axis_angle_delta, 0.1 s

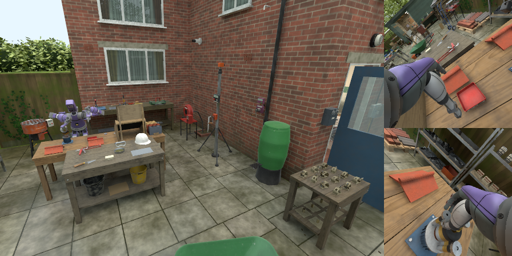R 562 -115 977, 0 0 -100, 36 -93 0, 28, tips 15 26 124, 24 69 125, 7 69 125, -10 40 66. L 498 253 1097, 0 0 -100, -100 0 0, 72, tips 15 12 123, 15 -106 124, 6 -44 74, -10 -40 66. Base. Camera 4046 599 2097, -86 39 -34, 41 91 1

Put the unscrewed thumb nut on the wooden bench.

right position: 0.0 0.0 0.1; rotation: -0.01 0.01 -1.00 24.7; gripper: 1.8; thumb: 0.0 0.6 0.0; index: 0.0 -0.4 0.0; middle: 0.0 -0.4 0.0; ring: 0.0 0.0 0.0
left position: 0.0 0.0 0.0; rotation: -0.94 -0.33 -0.11 0.1; thumb: 0.0 0.0 0.0; index: 0.0 0.0 0.0; middle: 0.0 0.0 0.0; ring: 0.0 0.0 0.0
base: 0.0 0.0 0.0
